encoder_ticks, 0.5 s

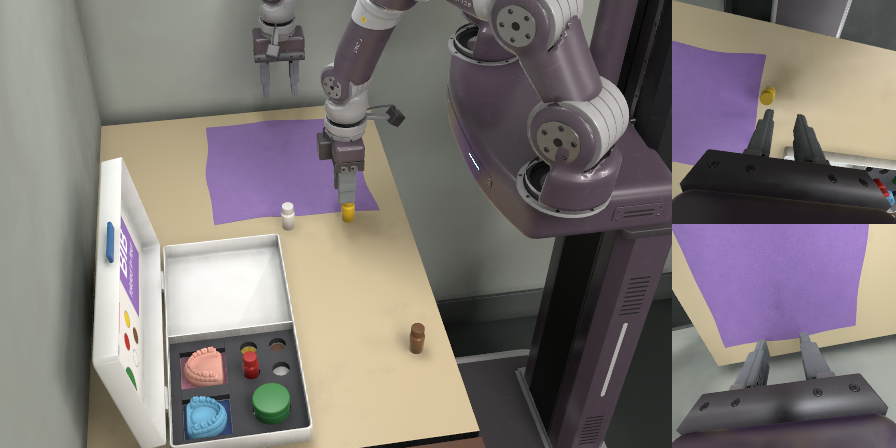R joints 32 42 17 99 0 21 59, 397 -400 111, 1 0 -100, 100 -2 1, 44. L joints -47 32 38 88 -2 22 49, 322 -89 97, 1 1 -100, 0 100 1, 30. Torso joints 760. Base. Camera 530 1082 1088, -12 -73 -67, -99 16 0
2411,2525,2243,3174,2048,2293,2723,44,1512,2415,2481,3044,2028,2302,2603,30,760,0,0,2048

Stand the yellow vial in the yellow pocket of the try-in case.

2411,2524,2243,3175,2048,2292,2723,44,1459,2470,2477,2998,2045,2294,2640,30,760,0,0,2048
